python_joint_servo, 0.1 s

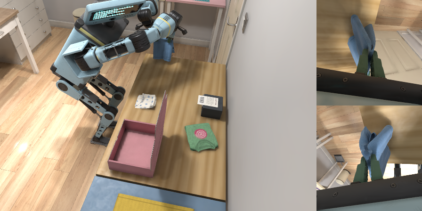R joints 148 -6 -98 60 -48 79 64, 514 150 959, -16 34 -93, -3 -94 -34, 8. L joints 158 31 -94 126 -80 103 -94, 427 149 957, 34 30 -89, 4 94 33, 8. Torso joints 265. Base. Camera 670 -1309 1813, -10 69 -71, 98 18 4
right.servo_j([2.591, -0.110, -1.711, 1.039, -0.844, 1.375, 1.113])
right.gripper.move(0.008)
left.servo_j([2.753, 0.533, -1.648, 2.194, -1.392, 1.793, -1.641])
left.gripper.move(0.008)
torso.move(0.265)
base.move(0.000, 0.000, 0.000)

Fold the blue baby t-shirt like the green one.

right.servo_j([2.591, -0.109, -1.710, 1.040, -0.845, 1.374, 1.112])
right.gripper.move(0.007)
left.gripper.move(0.007)
